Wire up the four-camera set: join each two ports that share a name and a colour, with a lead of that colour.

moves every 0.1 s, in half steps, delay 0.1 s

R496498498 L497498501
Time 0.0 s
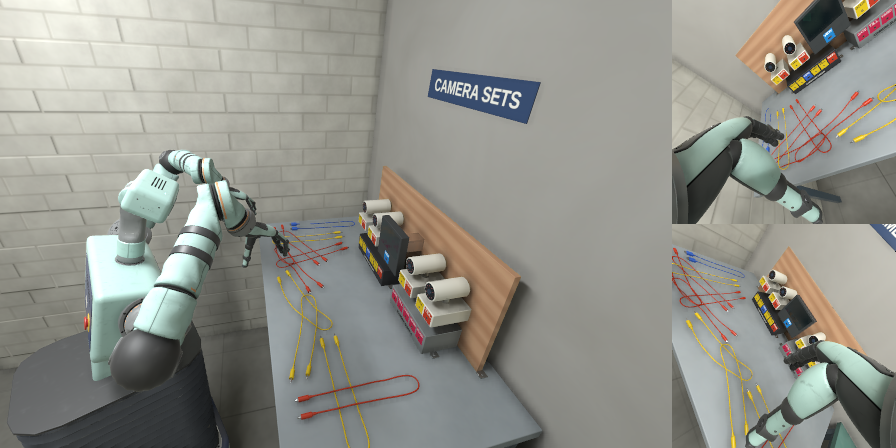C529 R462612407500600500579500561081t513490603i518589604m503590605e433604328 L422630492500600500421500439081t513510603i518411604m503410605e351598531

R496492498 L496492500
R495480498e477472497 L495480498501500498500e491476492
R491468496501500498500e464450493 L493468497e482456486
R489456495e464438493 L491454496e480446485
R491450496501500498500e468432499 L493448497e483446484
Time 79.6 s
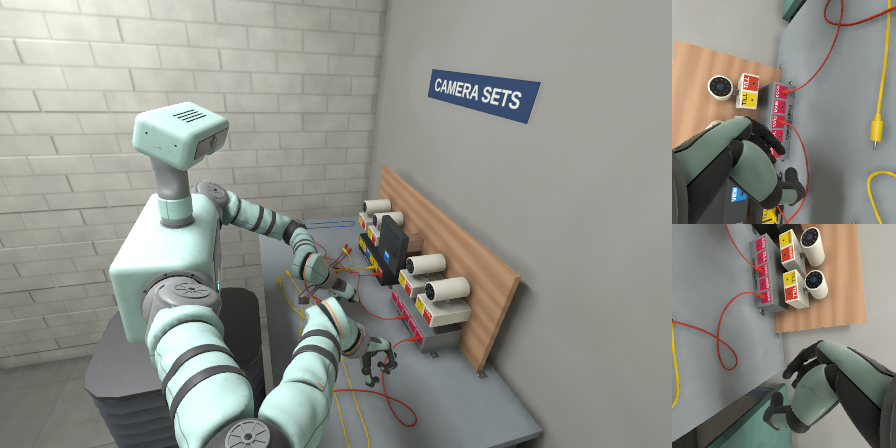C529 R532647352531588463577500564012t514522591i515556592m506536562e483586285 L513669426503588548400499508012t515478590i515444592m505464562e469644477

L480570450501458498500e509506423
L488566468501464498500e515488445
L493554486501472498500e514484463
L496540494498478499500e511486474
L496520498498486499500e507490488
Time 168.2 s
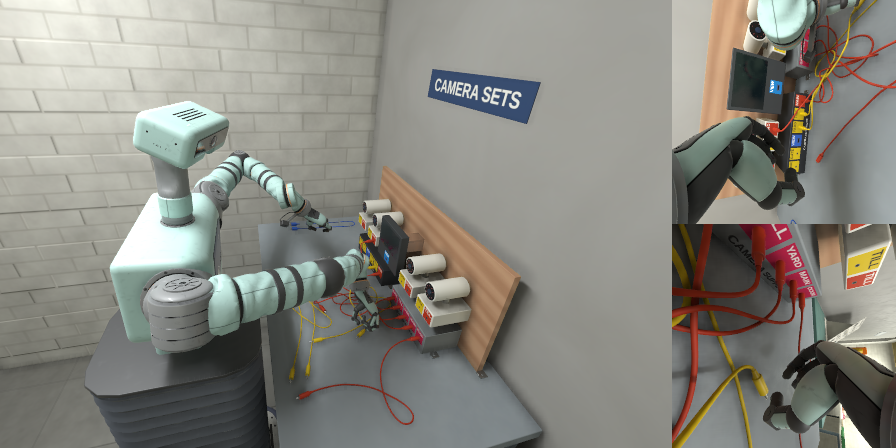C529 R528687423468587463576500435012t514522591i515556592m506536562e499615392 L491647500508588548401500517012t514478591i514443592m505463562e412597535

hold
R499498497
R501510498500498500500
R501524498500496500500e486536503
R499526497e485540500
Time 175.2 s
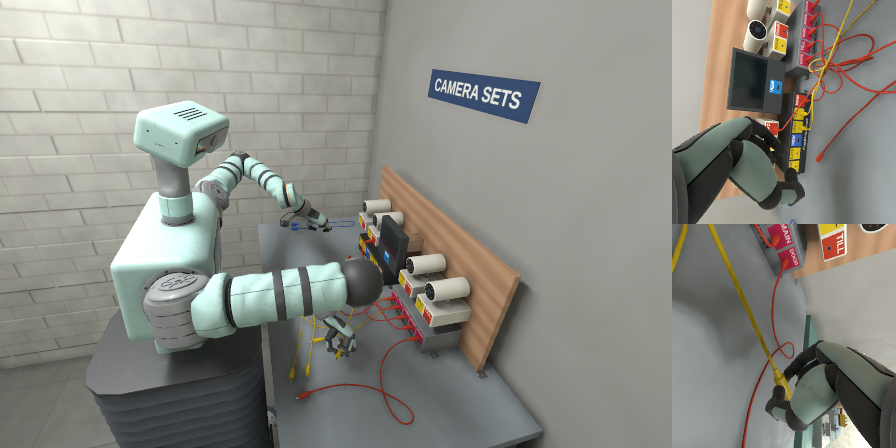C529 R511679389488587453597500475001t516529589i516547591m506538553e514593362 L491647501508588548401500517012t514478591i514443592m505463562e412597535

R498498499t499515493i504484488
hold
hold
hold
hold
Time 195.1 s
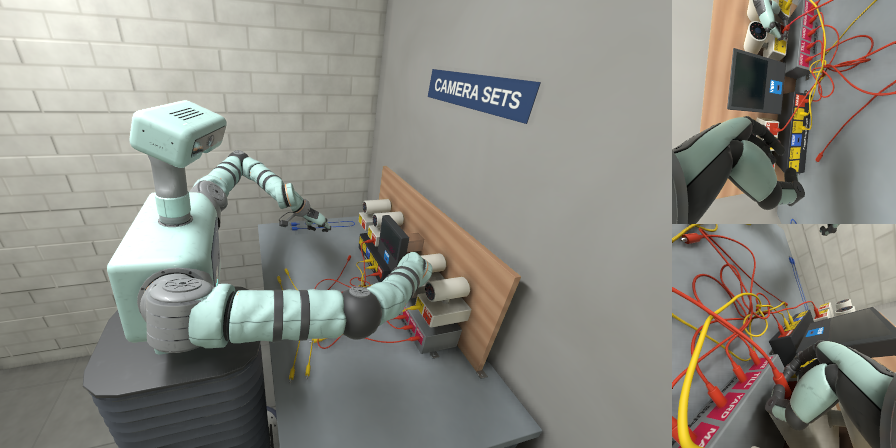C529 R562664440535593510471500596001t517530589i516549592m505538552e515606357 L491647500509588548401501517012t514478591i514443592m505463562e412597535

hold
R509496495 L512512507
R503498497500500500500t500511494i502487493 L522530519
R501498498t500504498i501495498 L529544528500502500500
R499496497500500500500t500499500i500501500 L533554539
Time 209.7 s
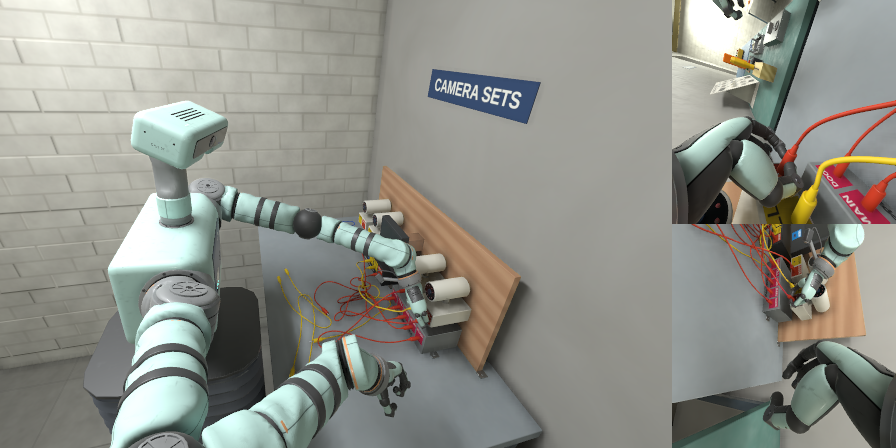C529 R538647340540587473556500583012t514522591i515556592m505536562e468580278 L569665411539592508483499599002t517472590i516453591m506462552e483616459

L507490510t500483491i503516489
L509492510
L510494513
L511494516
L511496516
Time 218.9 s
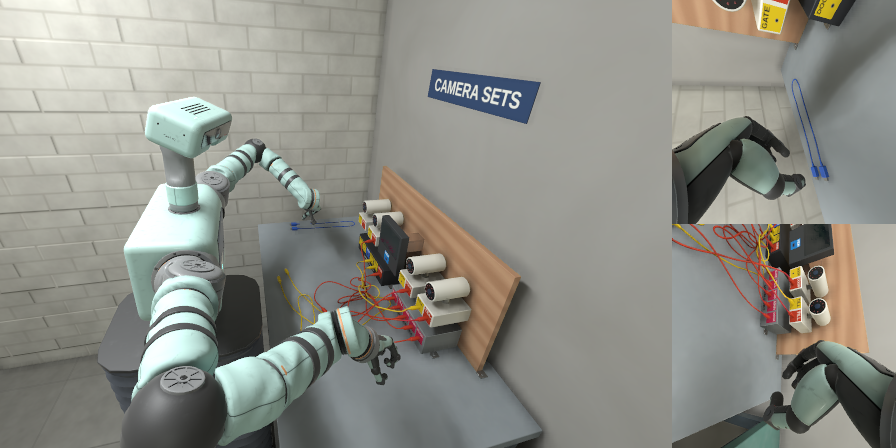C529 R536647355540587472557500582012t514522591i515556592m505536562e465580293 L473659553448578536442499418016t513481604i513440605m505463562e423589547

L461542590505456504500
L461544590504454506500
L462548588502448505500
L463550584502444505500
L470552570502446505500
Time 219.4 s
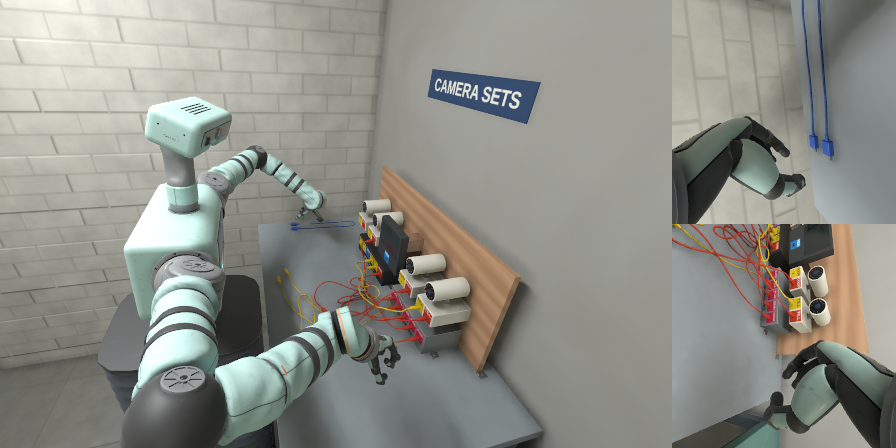C529 R536647355540587472557500582012t514522591i515556592m505536562e465580293 L462673577433573508487499401016t513481604i513440605m505463562e427597547

L477554553502450505500
L486548531500458504500
L494540513499470502500
L499522502500484500500
hold
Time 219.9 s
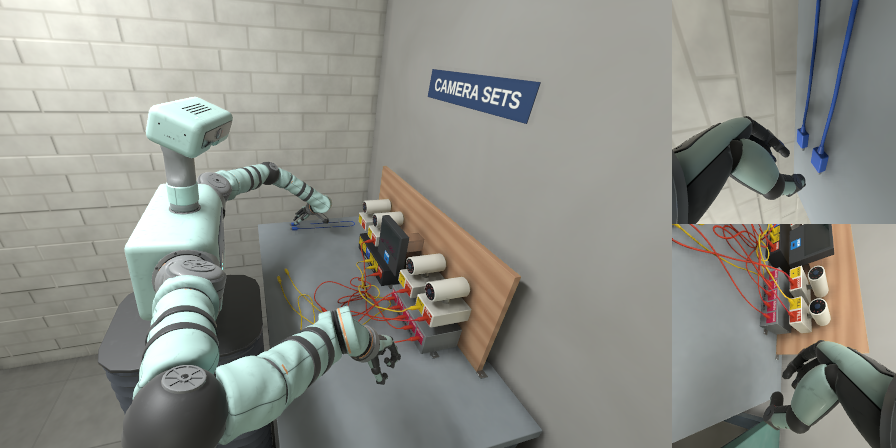C529 R536647356540587472557500582012t514522591i515556592m505536562e465580293 L459684584431571484522500402016t513481604i513440605m505463562e437610543

L499498497
hold
hold
hold
L501498498
L502498496
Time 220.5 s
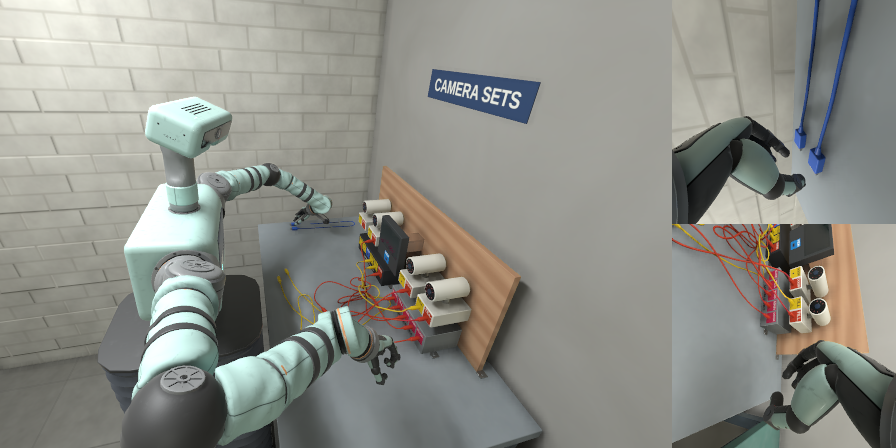C529 R536647356540587472557500582012t514522591i515556592m505536562e465580293 L459685584431571485522500402016t513481604i513440605m505463562e437610543

hold
hold
hold
L496510498
L494522499500498500500
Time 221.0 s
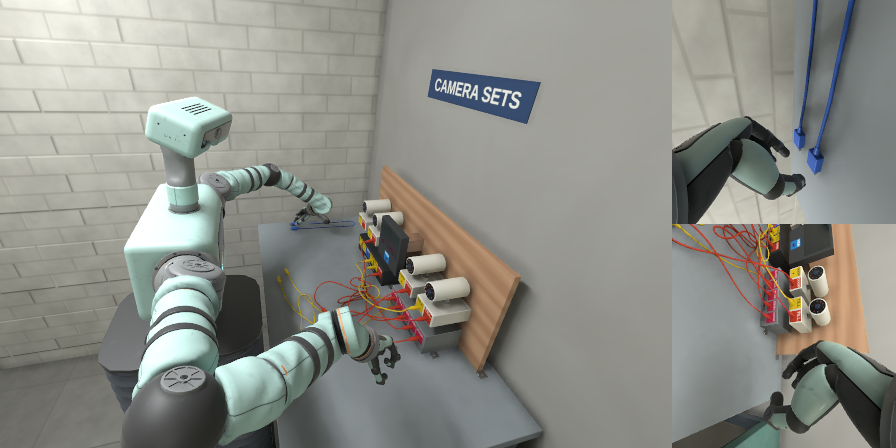C529 R536647355540587472557500582012t514522591i515556592m505536562e465580293 L459686584431571484522500402016t513481604i513440605m505463562e438611543

L496524498
L498522499t500498500i500503500
L498516499t500495500i500505500
L498510499
Lt500496500i500505500
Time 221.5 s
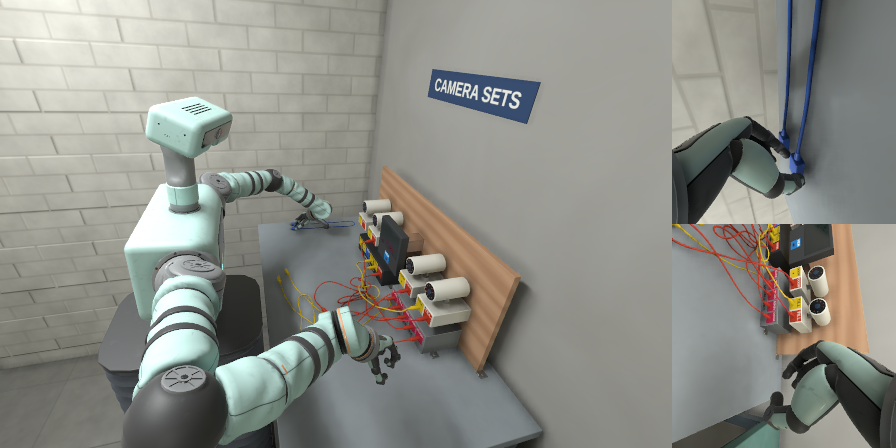C529 R536647356540587472557500582012t514522591i515556592m505536562e465580293 L459692584431571484523500403011t513477604i513444605m505463562e439616541

Lt500497500i500505500
Lt500497500i500505500
L498498499t500501500i500502500
Lt501490497i502511496m500500499
Lt502480492i504520491m500500497
Lt503473488i505525487
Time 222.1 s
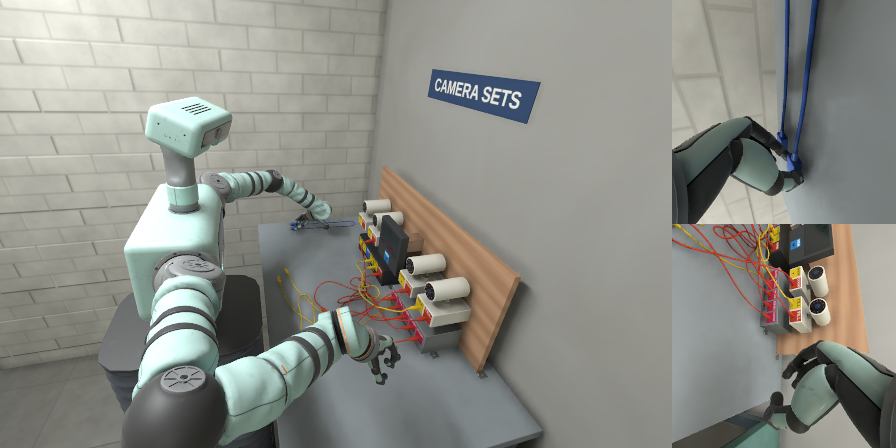C529 R536647355540587472557500582012t514522591i515556592m505536562e465580293 L459692584431571484523500403007t513475604i513448605m505463562e439616541

Lt503474489i504524488m500500497
Lt503474489i503525488m500500497
L498498499
L498494499m500500497
L499478497
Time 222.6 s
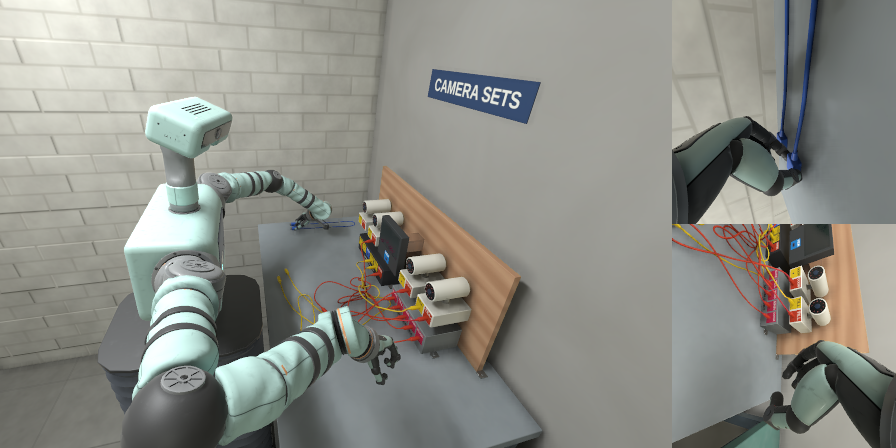C529 R536647355540587472557500582012t514522591i515556592m505536562e465580293 L459692584431571484523500403006t513474604i514449605m505463558e439616541

L502458496500502500500
L507442490500508500500t504475489m500500498
L515438480500516500500
L532448466500530500500
L547466453500544500500m500500498
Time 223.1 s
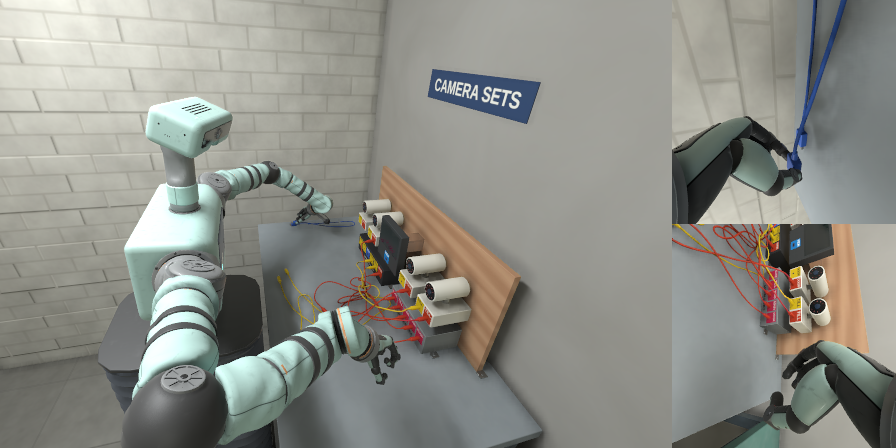C529 R536647356540587472557500582012t514522591i515556592m505536562e465580293 L462680581430571491513500401006t513474604i514448605m505463555e435604544

L561482440499554502500
L573494427499558502500e525492489
L577498423500560500500e531492485
L577496423500562500500e528500486
L574498425498564499500e523504488
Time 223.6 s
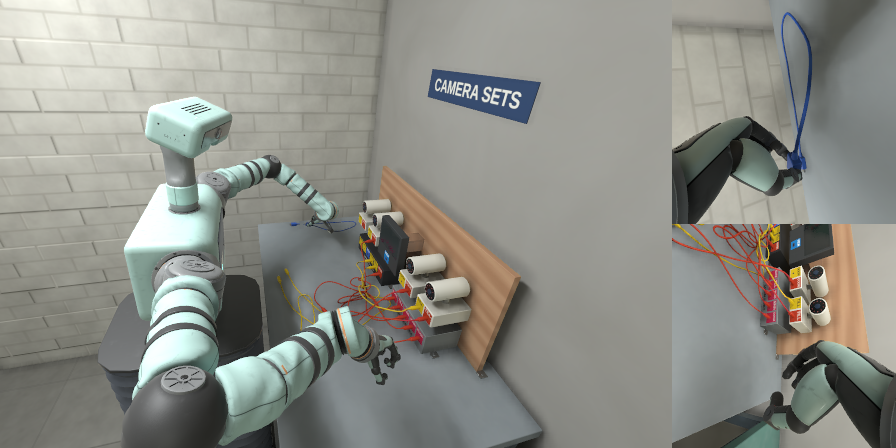C529 R536647355540587472557500582012t514522591i515556592m505536562e465580293 L481677564435570529460500409006t513474604i514448605m505463553e441602542

L568500429498564499500
L557498440498566499500
L544498449498566499500
L529498463499566497500
L518498475499566497500
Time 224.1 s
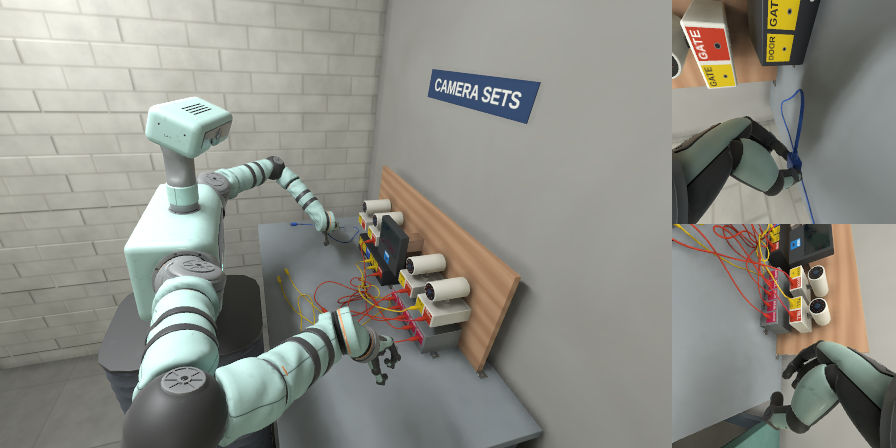C529 R536647355540587472557500582012t514522591i515556592m505536562e465580293 L499677548464571561413500450006t513474604i514448605m505463553e441602542

L505498485498566499500
L497498488500566500500e447476522
L495500482500568500500e451474518
L499498473497568501500
L502498461497566501500
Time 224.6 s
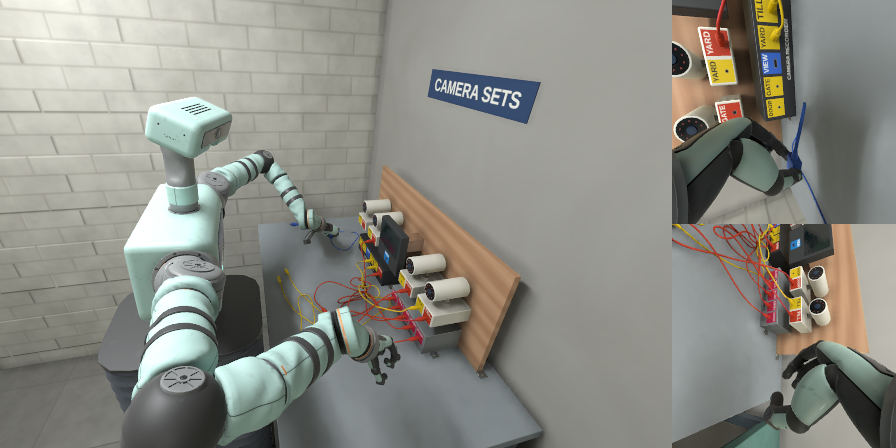C529 R536647355540587472557500582012t514522591i515556592m505536562e465580293 L503677542508571570401500512006t513474604i514448605m505463553e428596547

L503498453498566499500
L506500446498568499500
L510500443500568500500
L515498441499566502500
L525498443497566501500
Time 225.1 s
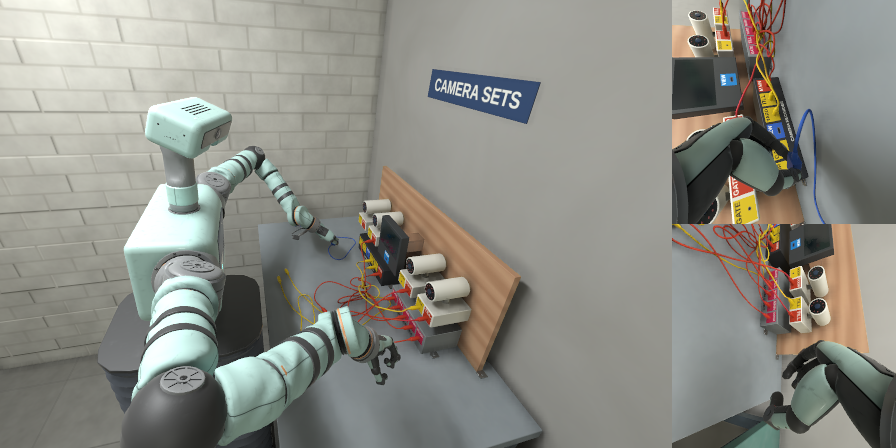C529 R536647355540587472557500582012t514522591i515556592m505536562e465580293 L507677526548571551427500569006t513474604i514448605m505463553e422595548

L556502461498560499500
L582506481500552500500t505475489m500499500
L586512494499542502500
L574518502499532502500
L550524505500518500500
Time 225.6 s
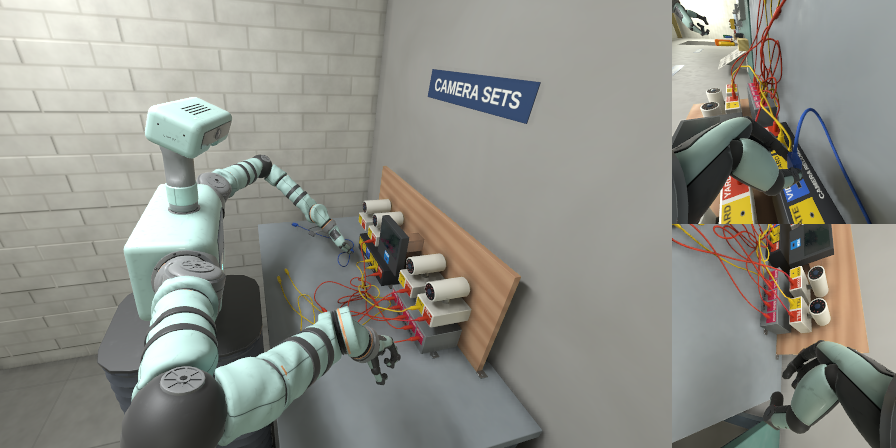C529 R536647355540587472557500582012t514522591i515556592m505536562e465580293 L526680518566572522469500595006t515474604i514448605m505462553e433608545

L530524502
L511512500
L502500501
hold
hold
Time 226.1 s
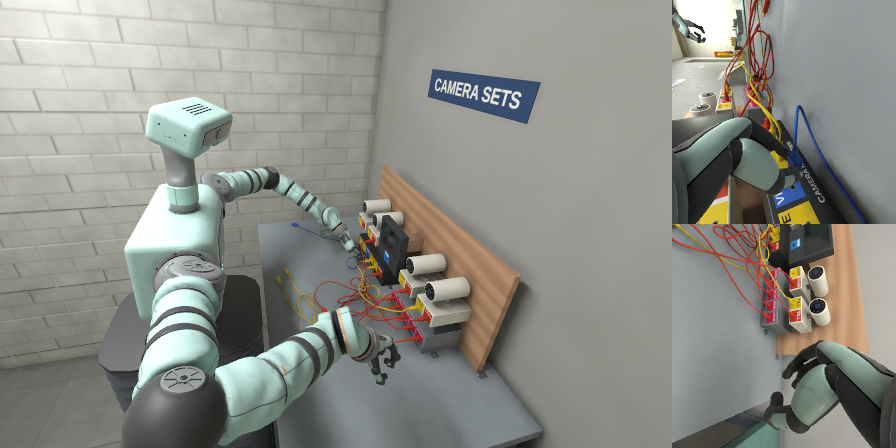C529 R536647355540587472557500582012t514522591i515556592m505536562e465580293 L532684518567572518474500597006t516474604i514448605m505462553e437613543

Lt501475489
hold
hold
L497496501
hold
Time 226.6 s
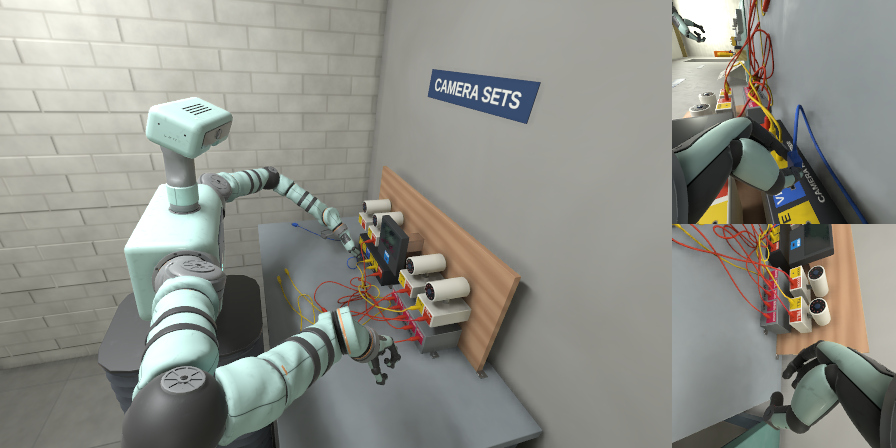C529 R536647355540587472557500582012t514522591i515556592m505536562e465580293 L532684519567572518474500597006t516474604i514448605m505462553e437613543

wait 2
L505496502506506496500
L515494506511512494500
L513494506509508495500
L507496503t500475490
L505496502
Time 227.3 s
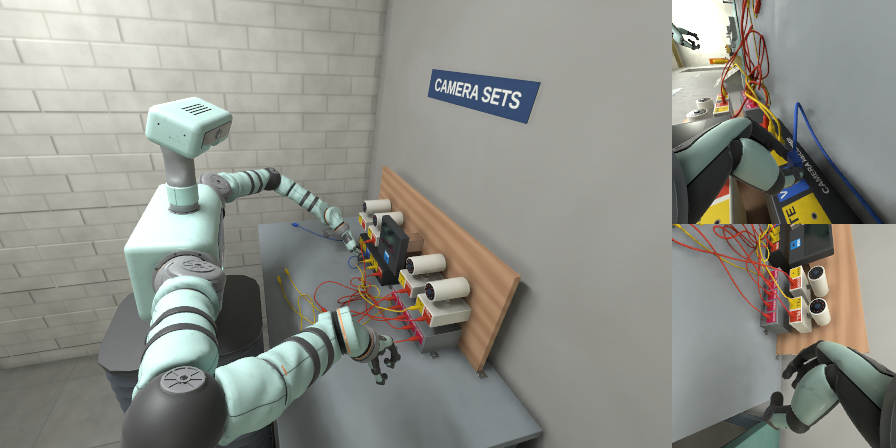C529 R536647355540587472557500582012t514522591i515556592m505536562e465580293 L535683520570569519479495598006t516474604i514448605m505462553e438614542

L506496501
hold
hold
hold
L504498502t501470485i505530483
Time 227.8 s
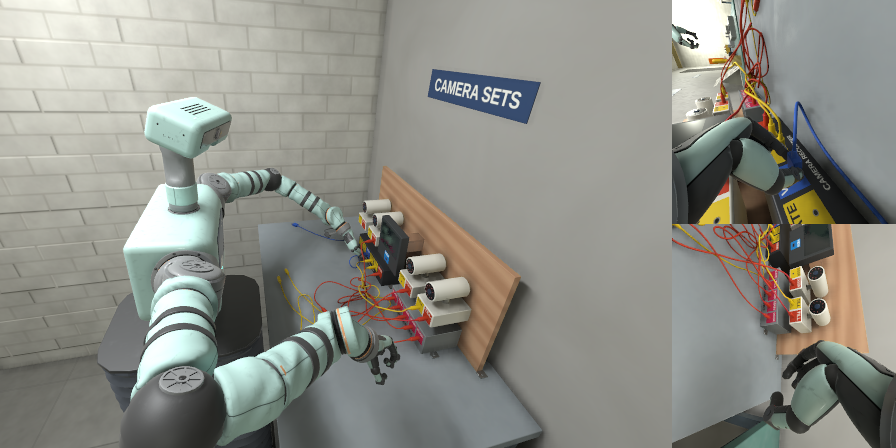C529 R536647355540587472557500582012t514522591i515556592m505536562e465580293 L536683520570569519479495598006t515474604i514448605m505462553e439615541

L507498503t502469484i506531482
L512498503
L514498504
L515498506t500470485
L516498507
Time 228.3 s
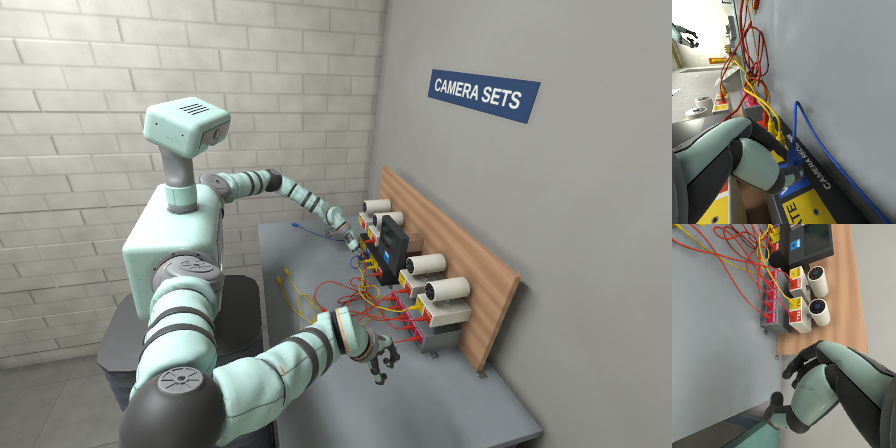C529 R535647355540587472557500582012t514522591i515556592m505536562e466580293 L537683520570569518479495598005t517472603i513448605m505462553e441615541

L518500508
L522500510t500470484
L522500510
hold
hold
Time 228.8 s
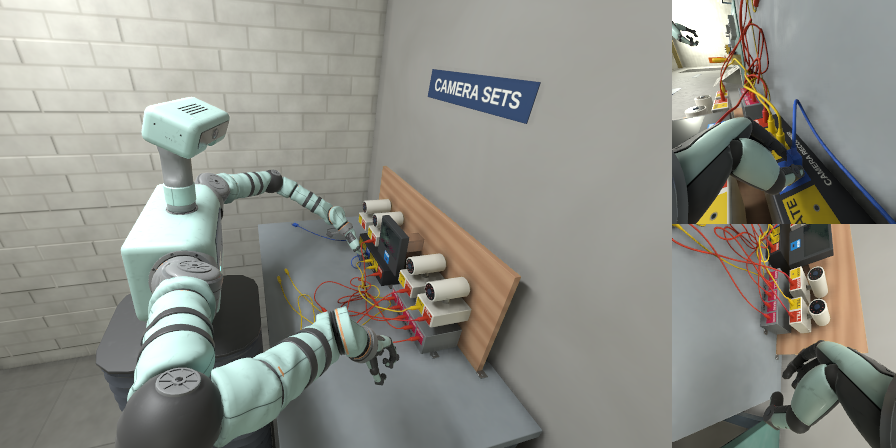C529 R535646355540587472557500582012t514522591i515556592m505536562e466580293 L538683520570569518480495598005t518472603i513448605m505462553e442616540

hold
L507498503
L502498501t499477490i504525488
L500498500t500492497i502509497
L500496500t501500500i500499500
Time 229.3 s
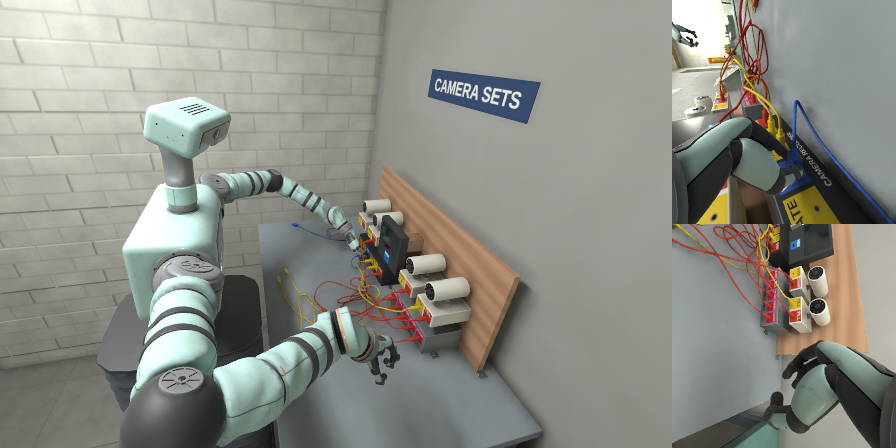C529 R536647355540587472557500582012t514522591i515556592m505536562e466580293 L538683520570569518479495598006t517473603i514448605m505462553e441615541

L498496499t500501500i499499500
L495496498t500501500i499498500
L482490496t500501500i500498500
L465480491t499504500i500495500m500500501
L443474486t497505500m500501504
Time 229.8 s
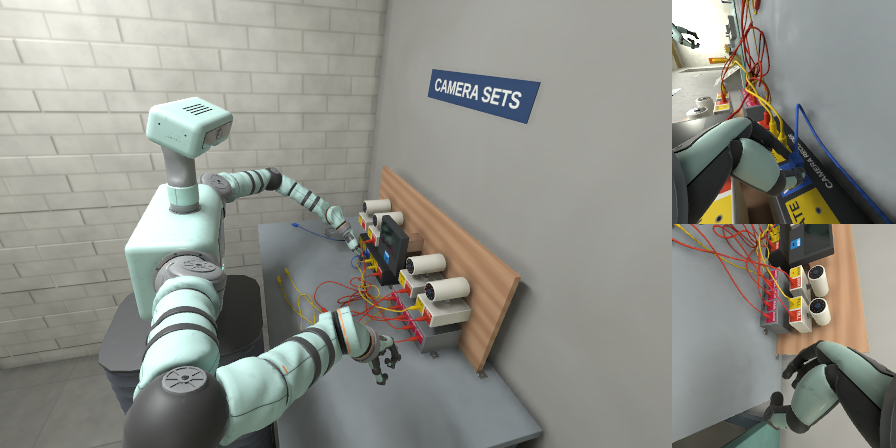C529 R536647355540587472557500582012t514522591i515556592m505536562e465580293 L534681519570569519479495598011t517476603i513444605m505462553e437612543

L427472483t496505501i499497500m500502506
L413476490497494501500m500501506
L403480501497486501500m500500505
L405484524499484502500i500499500m500500504
L412488547499484502500t499500500m500500502
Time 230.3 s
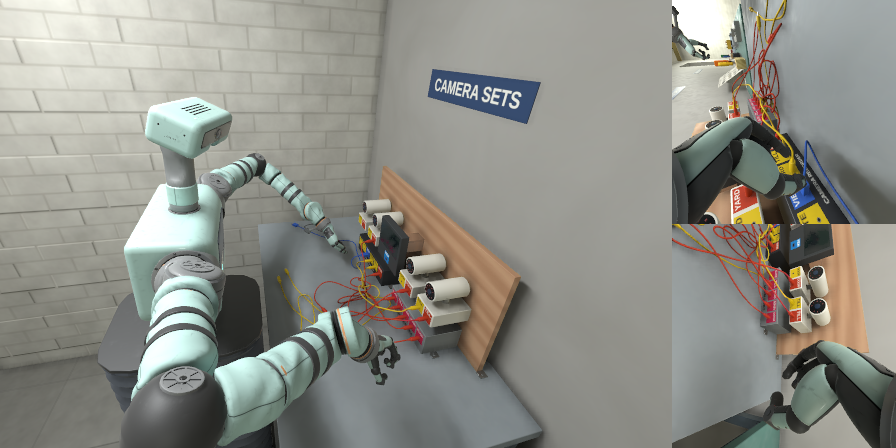C529 R536647355540587472557500582012t514522591i515556592m505536562e465580293 L511676519568569524471495595017t514481604i513441605m505464561e419600549

L423494567498484499500m500500502
L431498579500486500500
L436500586500486500500
L443500586500486500500
L443500584500486500500
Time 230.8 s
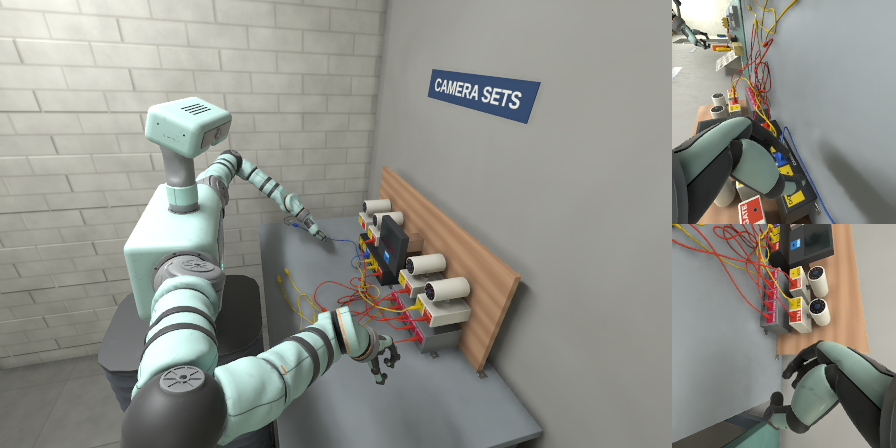C529 R536647356540587472557500582012t514522591i515556592m505536562e465580293 L492675540564570533458496590017t513481604i513440605m505464563e396601550

L443502586500486500500
Re502500501 L441502585500486500500e449506491
L441502585501486498500e456506490
L442502588501486498500e468502493
L443500586500484500500e475500493
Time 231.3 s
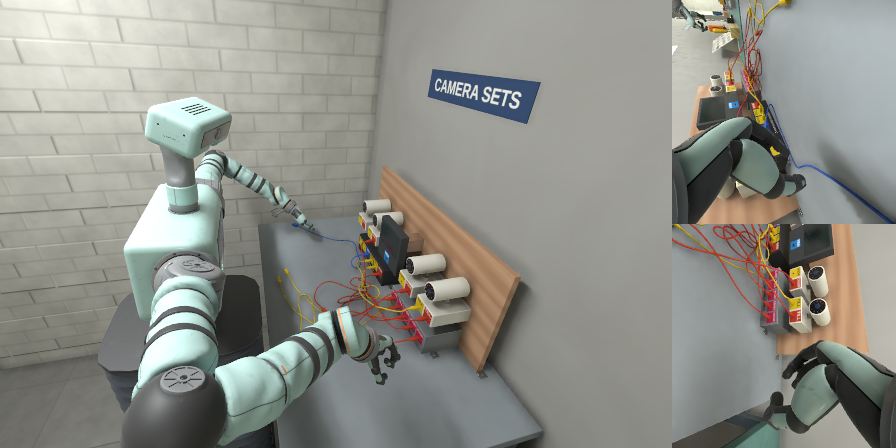C529 R536647356540587472557500582012t514522591i515556592m505536562e465580293 L475676565559570541447496584017t513481604i513440605m505464563e384601547

L443500584500482500500
L443502584500482500500
L444500583500478500500
L448500573500472500500
L468500547500458500500
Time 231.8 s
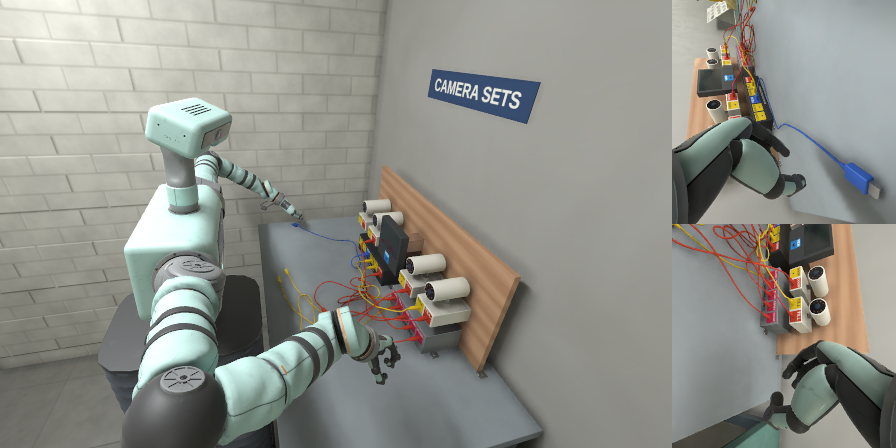C529 R536647356540587472557500582012t514522591i515556592m505536562e465580293 L460677588550570551431497572017t513481604i513440605m505464563e378602546

L486498522501446498500
L497496503501440498500
L502496496500440500500
L504496495500440500500
L505496498500442500500
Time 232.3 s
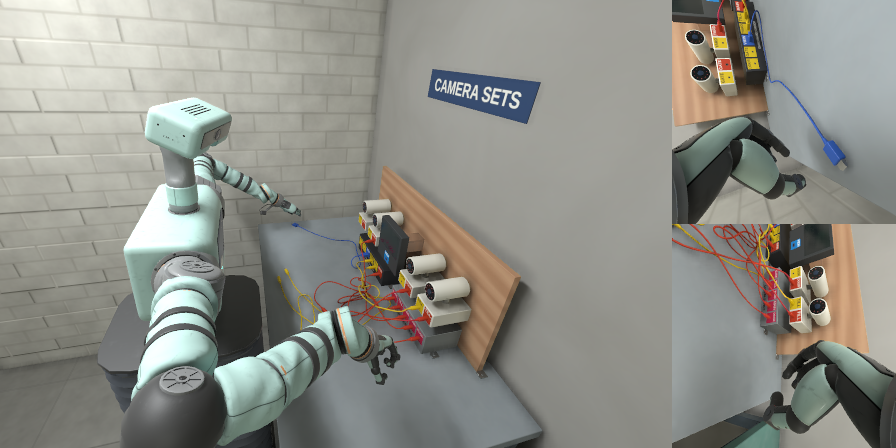C529 R536647355540587472557500582012t514522591i515556592m505536562e465580293 L458678591516571569403498525017t513481604i513440605m505464563e373604544

L505496498500442500500
L504496500501440498500
L504496502503438499500
L504496502502438501500
L504496502500438500500
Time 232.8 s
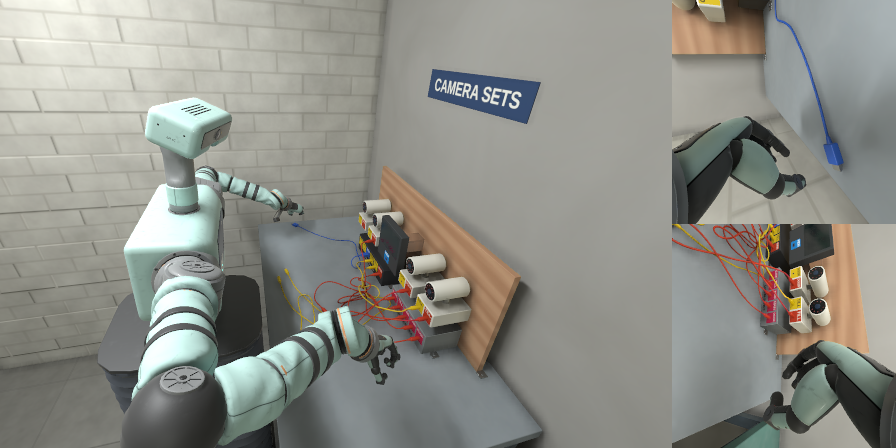C529 R536647356540587472557500582012t514522591i515556592m505536562e466580293 L458678591477571566405499468017t513481604i513440605m505464563e377621544

L504498502501436498500
L502506501502438501500e565576487
L501516503502444501500
L501526503502454501500
L501530503502464501500
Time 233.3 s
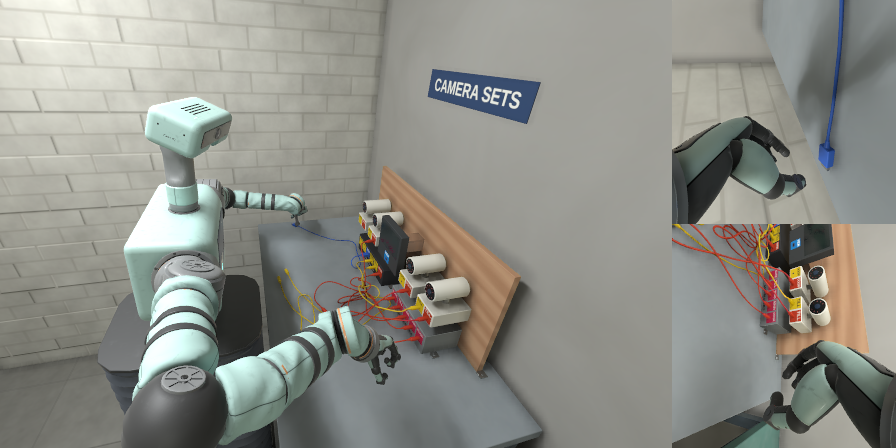C529 R536647356540587472557500582012t514522591i515556592m505536562e466580293 L458682591447572545435500424017t513481604i513440605m505464563e394640540

L499520502502478501500
hold
hold
hold
hold
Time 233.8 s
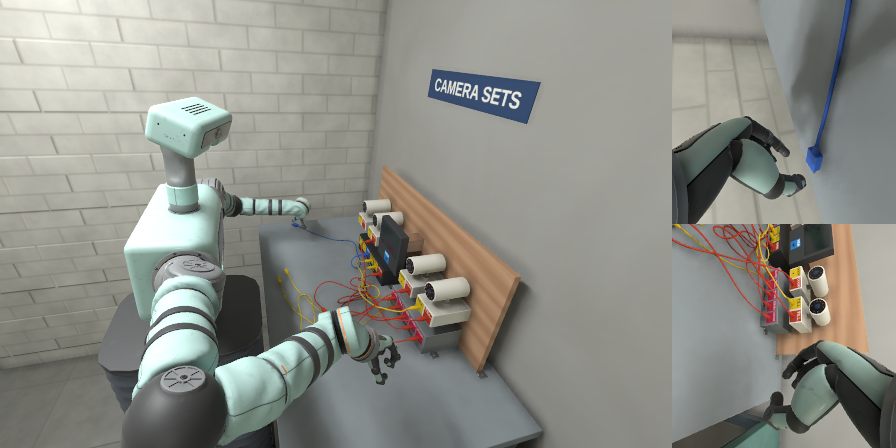C529 R536647355540587472557500582012t514522591i515556592m505536562e465580293 L458685591442571540443500418017t513481604i513440605m505464563e398644538

hold
L499510502502500501500
L500522504
L498526504
L497522501t500497500i500502500
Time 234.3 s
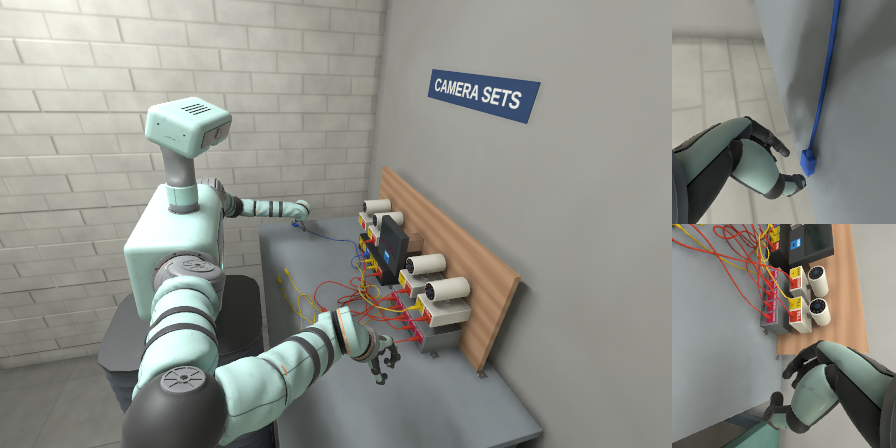C529 R536647356540587472557500582012t514522591i515556592m505536562e465580293 L458689592442570541443500418017t513481604i513440605m505464563e399645538

L498516499t500495500i500505500
L498510499
Lt500496500i500505500
Lt500496500i500505500
L498498499i500505500
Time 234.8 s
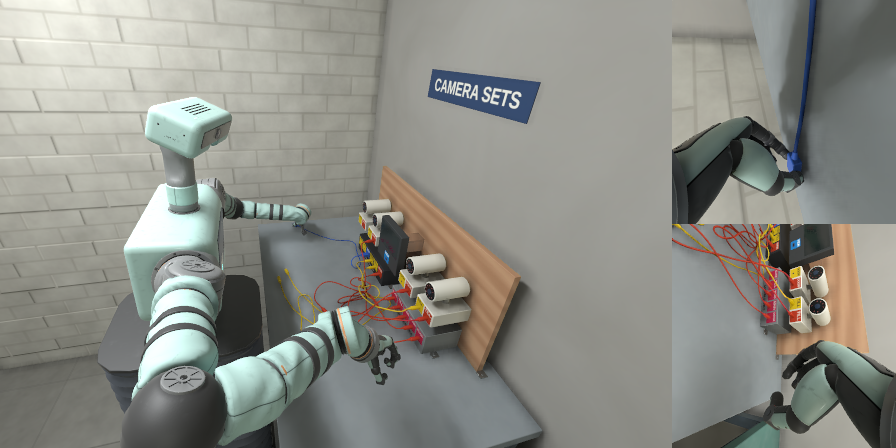C529 R536647355540587472557500582012t514522591i515556592m505536562e465580293 L458692592442571541443500418008t513475605i513446606m505464563e400646537

Lt500501500i500502500
Lt501490497i502510497m500500499
Lt502480493i503519492m500500497
Lt503472488i505526487
Lm500500497
Li505525488m500500497
hold
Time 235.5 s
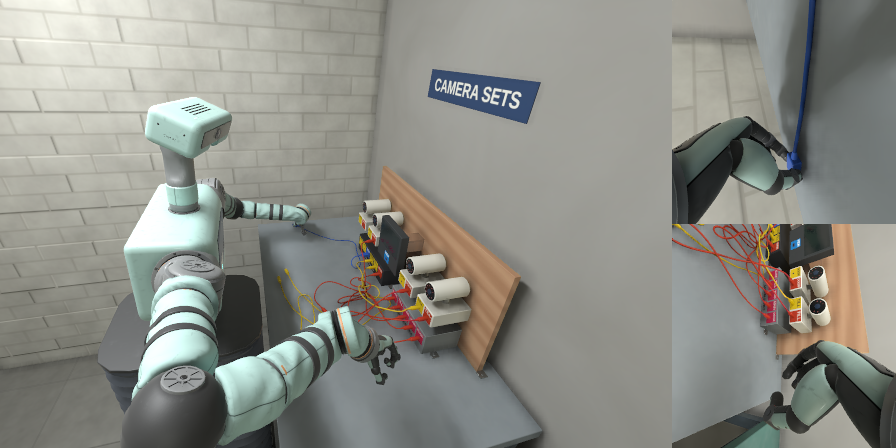C529 R536647356540587472557500582012t514522591i515556592m505536562e465580293 L458692592442571541443500418005t513474604i513449605m506463559e400646537

L498494499m500500497
L499478497
L501458494
L506442485500506500500m500500498e491482511
L511434474500516500500
